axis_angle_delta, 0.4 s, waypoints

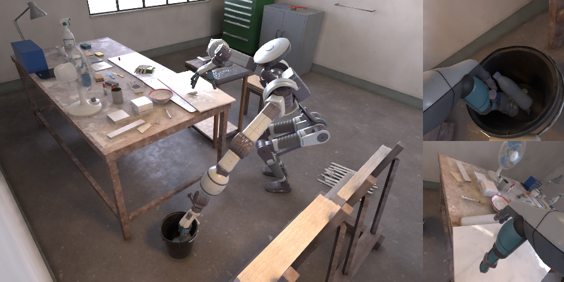R 653 113 917, 0 0 -100, 100 0 0, 119, tips 21 -14 152, 30 130 154, 6 130 155. L 711 722 196, 1 0 -100, -58 -81 0, 22, tips 21 -35 153, 30 -79 155, 5 -78 154. Camera 555 1843 1731, 1 -81 -59, -100 -4 4

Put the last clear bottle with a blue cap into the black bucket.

right position: 0.0 0.0 0.0; rotation: -0.39 0.91 -0.17 0.2
left position: 0.0 0.0 -0.6; rotation: 0.75 -0.66 0.09 0.3; gripper: 0.7; thumb: 0.1 -1.1 -0.3; index: 0.0 0.8 -0.2; middle: 0.1 0.5 -0.2
